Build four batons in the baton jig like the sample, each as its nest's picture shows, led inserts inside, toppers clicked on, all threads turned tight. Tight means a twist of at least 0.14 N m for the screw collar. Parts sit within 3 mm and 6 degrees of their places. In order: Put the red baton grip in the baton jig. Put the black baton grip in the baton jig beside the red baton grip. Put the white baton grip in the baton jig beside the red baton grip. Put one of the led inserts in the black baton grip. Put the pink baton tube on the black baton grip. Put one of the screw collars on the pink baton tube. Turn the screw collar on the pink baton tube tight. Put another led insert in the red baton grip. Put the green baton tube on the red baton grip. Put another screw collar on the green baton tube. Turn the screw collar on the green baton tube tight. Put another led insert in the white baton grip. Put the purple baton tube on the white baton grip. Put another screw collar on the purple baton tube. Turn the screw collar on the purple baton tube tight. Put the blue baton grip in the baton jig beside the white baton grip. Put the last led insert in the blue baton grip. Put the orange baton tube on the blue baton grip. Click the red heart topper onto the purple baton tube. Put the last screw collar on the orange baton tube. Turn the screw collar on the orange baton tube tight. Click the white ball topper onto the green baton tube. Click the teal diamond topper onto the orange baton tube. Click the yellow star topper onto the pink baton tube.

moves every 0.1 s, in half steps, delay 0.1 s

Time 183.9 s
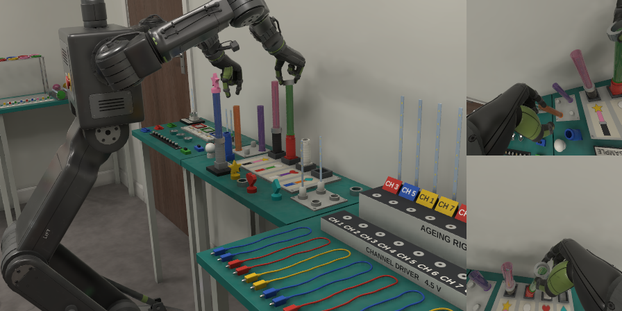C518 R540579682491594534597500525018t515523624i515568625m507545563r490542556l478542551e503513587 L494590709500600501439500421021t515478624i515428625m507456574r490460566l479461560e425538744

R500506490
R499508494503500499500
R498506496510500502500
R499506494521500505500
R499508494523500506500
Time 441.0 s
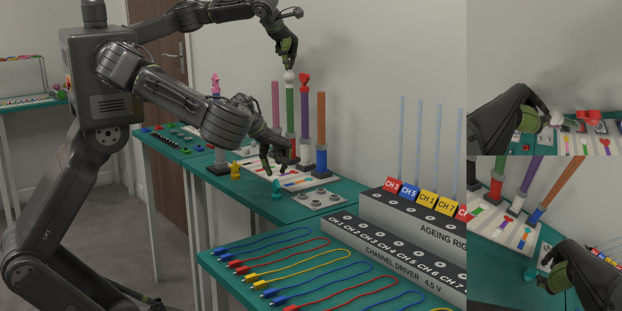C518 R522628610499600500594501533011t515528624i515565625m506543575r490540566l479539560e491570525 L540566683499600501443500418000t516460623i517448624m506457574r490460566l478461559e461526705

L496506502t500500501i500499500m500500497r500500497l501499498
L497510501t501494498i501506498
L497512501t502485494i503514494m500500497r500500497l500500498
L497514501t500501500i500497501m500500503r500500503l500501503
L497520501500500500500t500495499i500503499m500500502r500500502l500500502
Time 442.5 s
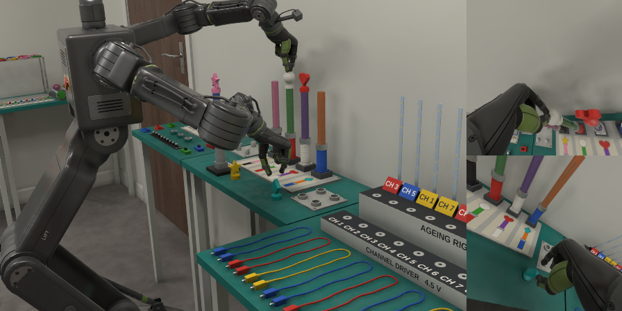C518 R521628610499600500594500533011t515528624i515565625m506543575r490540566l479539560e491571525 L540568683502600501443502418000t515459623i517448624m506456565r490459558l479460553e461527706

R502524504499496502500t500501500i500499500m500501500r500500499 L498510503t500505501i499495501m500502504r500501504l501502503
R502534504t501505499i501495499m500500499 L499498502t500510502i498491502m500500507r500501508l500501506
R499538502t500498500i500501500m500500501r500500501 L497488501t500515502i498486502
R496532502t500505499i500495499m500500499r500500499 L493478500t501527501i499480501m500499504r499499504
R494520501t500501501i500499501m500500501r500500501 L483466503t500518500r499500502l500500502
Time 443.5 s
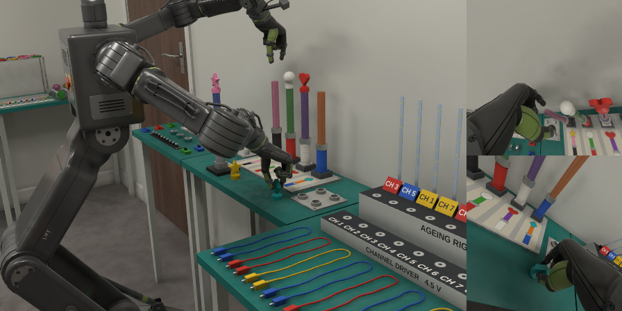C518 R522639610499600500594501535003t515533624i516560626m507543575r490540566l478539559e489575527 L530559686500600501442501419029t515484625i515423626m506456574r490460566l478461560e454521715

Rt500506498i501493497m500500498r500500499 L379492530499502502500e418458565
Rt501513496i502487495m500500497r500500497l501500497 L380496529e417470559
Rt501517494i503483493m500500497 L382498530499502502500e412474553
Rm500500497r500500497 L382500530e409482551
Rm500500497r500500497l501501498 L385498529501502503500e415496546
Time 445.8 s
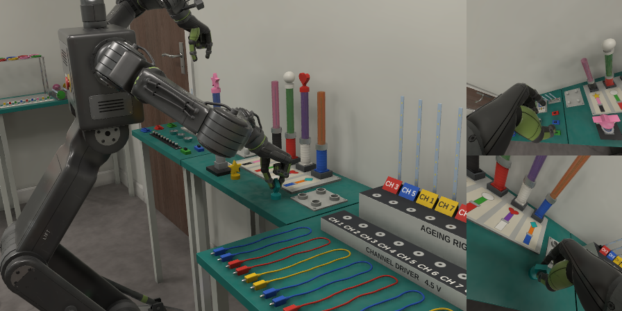C518 R521638610499600500594501535000t515536624i516557625m507545563r490543556l478542551e489575526 L470557701500600500438501421029t515483625i515423626m506456574r490460566l479461560e410514743

R518420520
R528402529500496500500
R534394538500496500500
R536392542500496500500
R538392543500496500500e539458546
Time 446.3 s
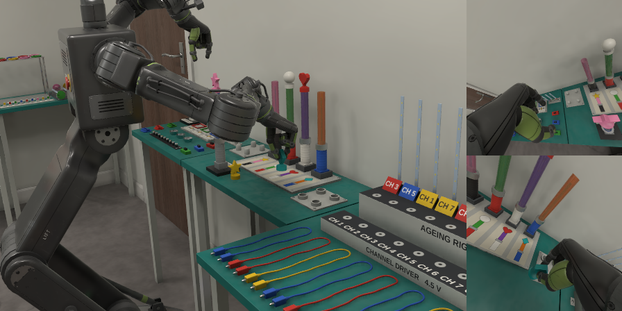C518 R527616617499600500593501537000t515536624i516557625m507545563r490543556l478542551e496567531 L470557701500600501438501421029t515483625i515423626m506456574r490460566l479461560e410514743

R539392542500496500500e537450548
R541392543500496500500e534454553
R541394546500496500500
R545398548500496500500
R552404551501496498500
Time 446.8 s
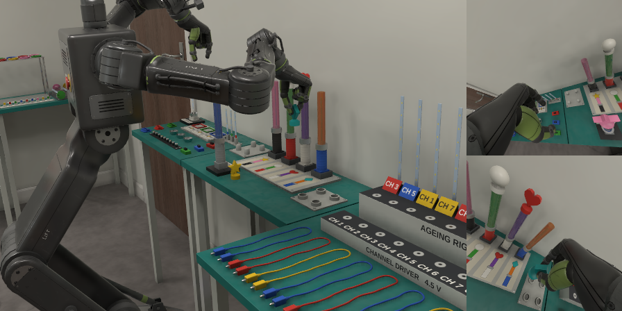C518 R539587629498600500591502541000t515536624i516557625m507545563r490543556l478542551e505555545 L470557701500600501438501421029t515483625i515423626m506456574r490460566l479461560e410513743

R559414555501496498500
R562440555501496498500
R561466549
R548488536499498497500
R531500522 L497498498
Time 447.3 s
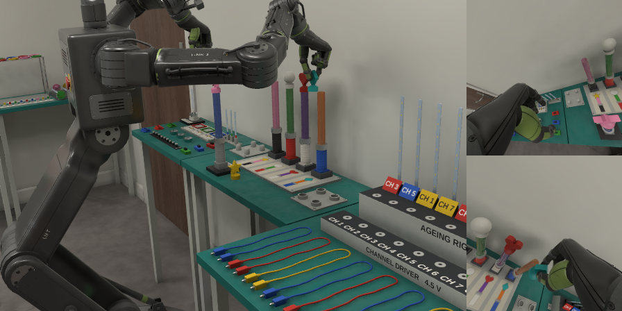C518 R554569642498600500590502544000t515536624i516557625m507545563r490543556l478542551e510545564 L470557701500600501438501421029t515483625i515423626m506456574r490460566l479461560e410513743

R514504507 L497498498
hold
R498500496
hold
hold
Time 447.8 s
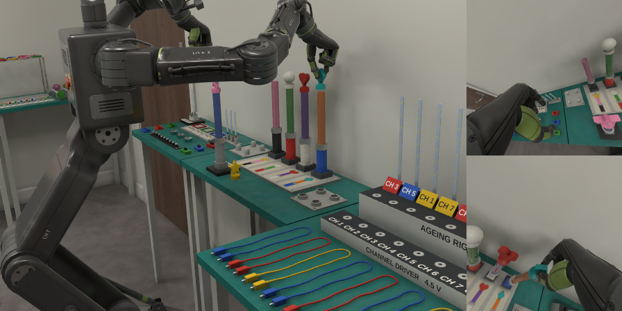C518 R560569647499600500590501544000t515536624i516557625m507545563r490543556l478542551e511545568 L470557701500600500438501421029t515483625i515423626m506456574r490460566l479461560e410514743

hold
R499498494506500502500
R501498488515500506500
R504500483523500509500e498512467
R505504482524500512500
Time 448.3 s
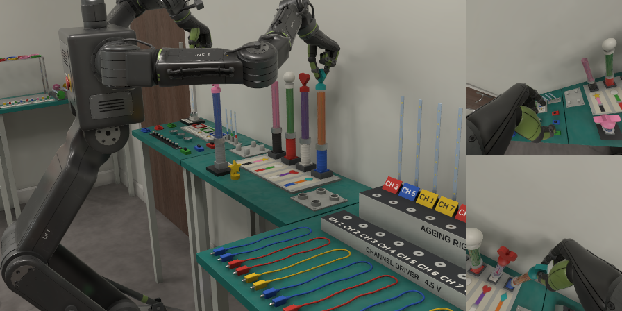C518 R560569646497600505590500544000t515536624i516557625m507545563r490543556l478542551e510546566 L470557701500600500438500421029t515483625i515423626m506456574r490460566l479461560e410514743

R504502483522500510500
R503502485522500510500
R504506488520500509500
R504506488519500508500
R500504493514500507500
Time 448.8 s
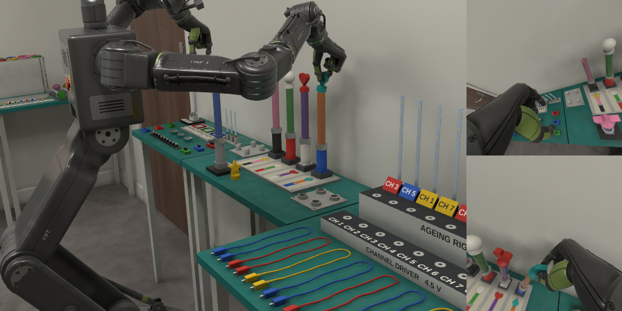C518 R561571643487595527590500544000t515536624i516557625m507545563r490543556l478542551e509551558 L470557701500600500438501421029t515483625i515423626m506456574r490460566l479461560e410514743

R496502502
R493498510
R492498511497500498500
R491498513484500491500
R491498513475500487500
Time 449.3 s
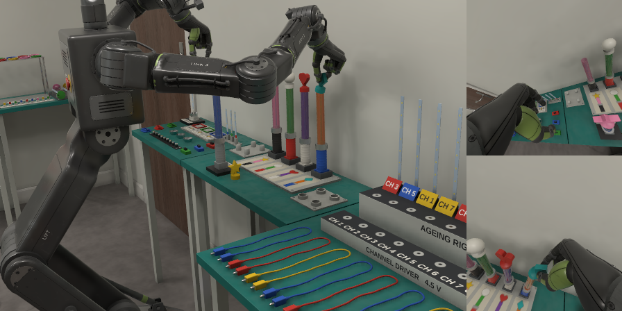C518 R561572644486595529590500544000t515536624i516557625m507545563r490543556l478542551e509553557 L470557701500600500438501421029t515483625i515423626m506456574r490460566l479461560e410514743

R490498515471500485500
R491500513471500485500
R493504507476500488500
R497506501481500492500
R499504497489500495500t503516494i503484494
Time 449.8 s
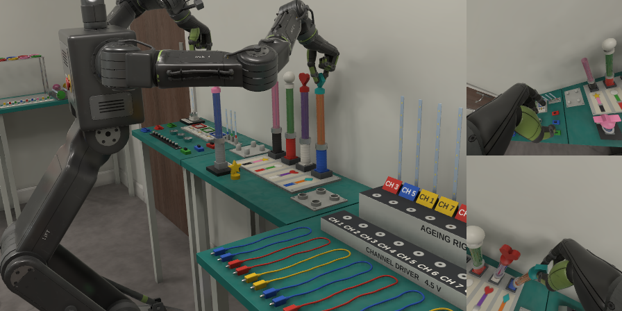C518 R559573647498600505590500544000t515536624i516557625m507545563r490543556l478542551e510548565 L470557701500600500438500421029t515483625i515423626m506456574r490460566l479461560e410514743

hold
hold
R497502498503502502500
R498508496508502503500
R499516497511502505500
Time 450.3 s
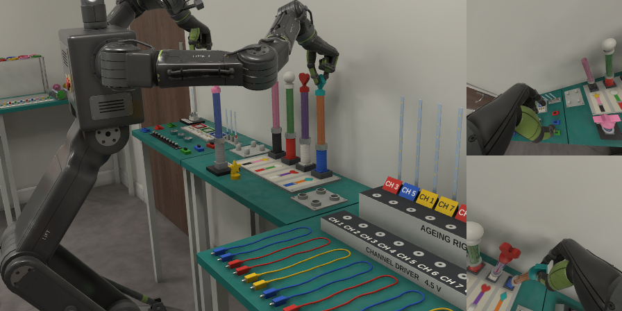C518 R559574647498600504590500544000t516536624i517557625m507545563r490543556l478542551e510548566 L470557701500600500438501421029t515483625i515423626m506456574r490460566l479461560e410514743

R501522496511504508500
R499530494513504509500
R500538493510504510500
R501536496507504507500
R499534497504502505500
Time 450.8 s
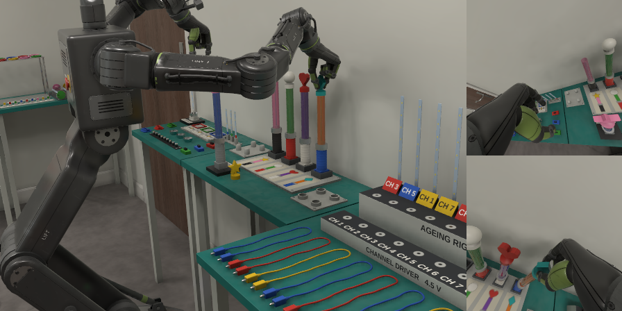C518 R560577647494599515591500541000t516536623i517557625m507545563r490543556l478542551e510552562 L470557701500600500438501421029t515483625i515423626m506456574r490460566l479461560e410514743

R498540496t500515495
R498540496
R498542496
R498544496
R498546496
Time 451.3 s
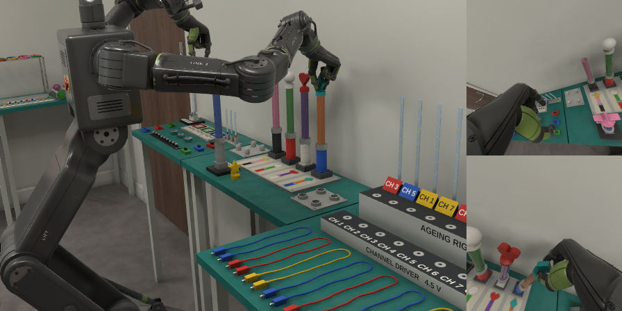C518 R560578647494598518591498540000t516536623i517557625m507545563r490543556l478542551e509554561 L469557701501600500438501421029t515483625i515423626m506456574r490460566l479461560e410514743

hold
hold
R499530497
R499516497494500505500t500512496i501487495e501494503
R499506497t500504499i500496499
R498498496t500499500i500501500
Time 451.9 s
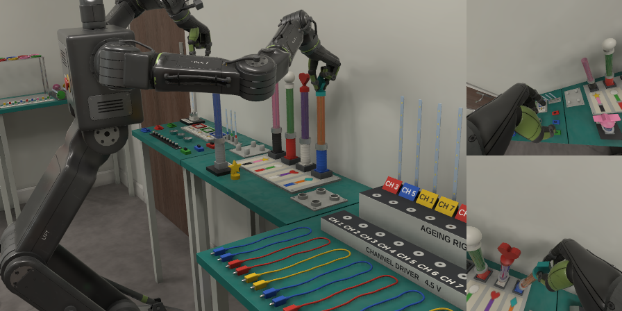C518 R560578647493598517591500541000t516536623i516557625m507545563r490543556l478542551e510553562 L470557701500600500438501421029t515483625i515423626m506456574r490460566l479461560e410514743

R495496497t501497500i501503500
Rt501497500i501504500
Ri500503500
R498496499t500499500i499503500m500500502r500499502l500499501
R498484499t499499500m500499506r500498504l500499504
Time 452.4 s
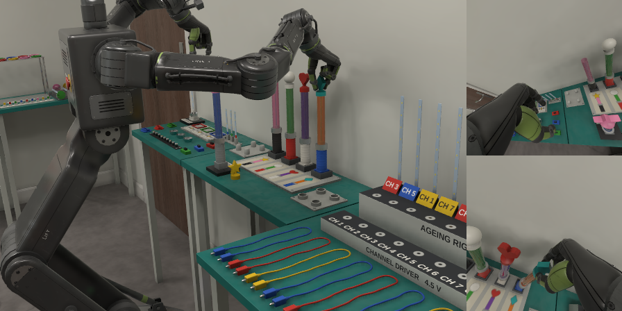C518 R559578646492598516591501541006t516532624i517562625m507545563r490543556l478542551e510552562 L470557701500600500438501421029t515483625i515423626m506456574r490460566l479461560e410514743

R498468499m500499504r500497505l500499503
R498448499t499498501i499501500m499499506r500499506l501499505
R496436499t499496501i499503500m499501504l500500503
R487446501498494499500m500501504r500500504l500500503
R476464503498484499500m500500502
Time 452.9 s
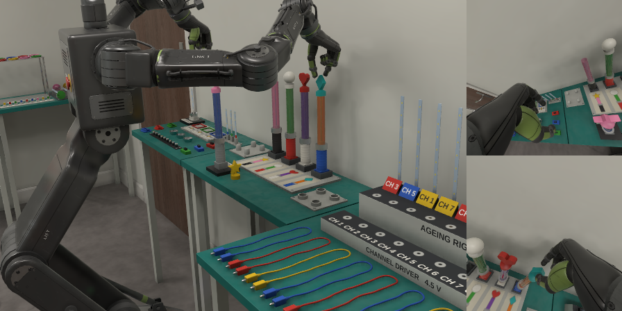C518 R559566647492598516591501541011t515529625i515565625m506544571r490541563l478540557e510547564 L470557701500600500438501421029t515483625i515423626m506456574r490460566l479461560e410514743

R454496507498474499500m500500502
R433528512497464498500m500500502r500500501l501500501
R416558515495454497500m500500502e494538474
R409574515495448497500l500499501e492542473
R408584514496444495500l500499501
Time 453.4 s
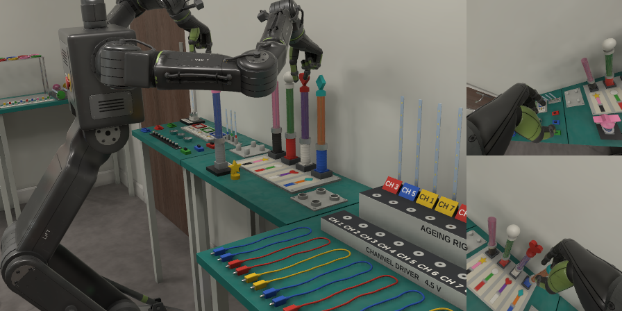C518 R543572650490599509573501568013t515528625i515566625m506544574r490540566l479540559e510550560 L470557701500600500438500421029t515483625i515423626m506456574r490460566l479461560e410513743

R409586515498442496500
R411588516498444496500
R412590514496444495500
R414592511497444493500
R416594512499444494500
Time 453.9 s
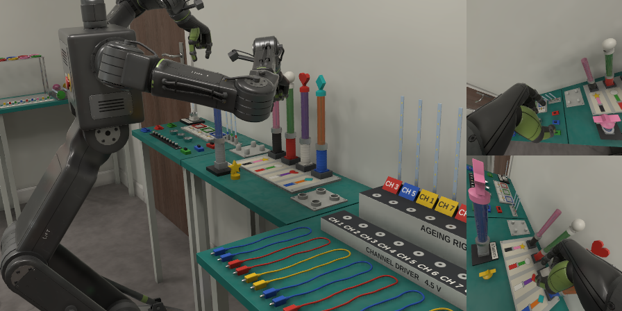C518 R521594653492600502533501594013t515528625i515566625m506544574r490540566l478539559e507564556 L470557701500600500438500421029t515483625i515423626m506456574r490460566l479461560e410513743

R417594511501444496500
R420592510501444496500e486542513
R425586509501448496500e488536514
R437576507502456494500
R453554504501468496500
